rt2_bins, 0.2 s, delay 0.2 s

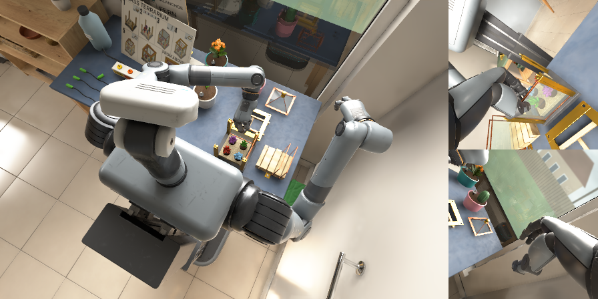R 543 -341 1174, 33 -8 -94, 80 54 24, 51, tips 17 13 123, 27 80 124, 6 80 124, -13 40 66. L 421 -34 998, -11 -31 -94, 99 -6 -10, 5, tips 17 -34 123, 24 -56 125, 6 -55 124, -14 -43 57. Base. Camera -15 -147 1924, 31 14 -94, 47 -88 3

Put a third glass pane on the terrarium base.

0 128 128 128 128 128 128 120 128 128 128 128 128 128 128 128 128 128 128 128 128 126 140 128 128 133 194 128 131 128 129 124 128 128 124 128 128 129 131 128 128 128
